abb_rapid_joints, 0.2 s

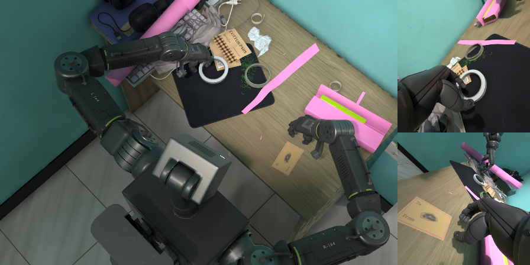R joints 74 30 -84 88 99 -57 -41, 505 -10 790, 0 0 -100, -3 100 0, 28, tips 13 19 104, 20 59 105, 5 59 105, -8 34 56, -17 33 50. L joints 32 89 -45 114 79 -41 8, 461 380 810, 0 0 -100, -94 34 -1, 18, tips 13 -18 105, 12 -60 105, 5 -37 62, -8 -34 55, -18 -33 50. Torso joints 604. Camera -138 -296 2359, 25 31 -92, 71 -70 -4
T_ROB_R: MoveAbsJ [73.8,29.9,-84.2,88.1,99.5,-57.4,-41.1], vmax, fine, tool0;
T_ROB_R: g_MoveTo 27.6;
T_ROB_R: Set_thumb [12.8,19.1,104.3];
T_ROB_R: Set_index [19.8,59.5,105.0];
T_ROB_R: Set_middle [5.2,59.3,104.8];
T_ROB_R: Set_ring [-8.3,33.7,56.0];
T_ROB_R: Set_little [-17.5,32.8,50.3];
T_ROB_L: MoveAbsJ [31.7,89.0,-45.5,113.5,78.6,-40.6,8.0], vmax, fine, tool0;
T_ROB_L: g_MoveTo 17.9;
T_ROB_L: Set_thumb [12.7,-18.0,104.5];
T_ROB_L: Set_index [12.4,-60.3,105.4];
T_ROB_L: Set_middle [5.4,-36.6,62.3];
T_ROB_L: Set_ring [-8.2,-33.7,55.5];
T_ROB_L: Set_little [-18.2,-32.9,50.4];
Set_torso [604.2];

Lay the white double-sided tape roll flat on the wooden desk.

T_ROB_R: MoveAbsJ [72.2,29.4,-84.6,87.0,98.7,-56.4,-42.3], vmax, fine, tool0;
T_ROB_R: g_MoveTo 28.0;
T_ROB_R: Set_thumb [12.8,18.8,104.3];
T_ROB_R: Set_index [19.8,59.7,105.0];
T_ROB_R: Set_middle [5.2,59.4,104.9];
T_ROB_R: Set_ring [-8.3,33.7,56.1];
T_ROB_R: Set_little [-17.2,32.9,50.3];
T_ROB_L: g_MoveTo 18.0;
T_ROB_L: Set_thumb [12.5,-17.7,104.6];
T_ROB_L: Set_index [12.2,-60.5,105.4];
T_ROB_L: Set_middle [5.3,-36.6,61.6];
T_ROB_L: Set_ring [-8.2,-33.0,55.4];
T_ROB_L: Set_little [-17.9,-32.1,50.0];
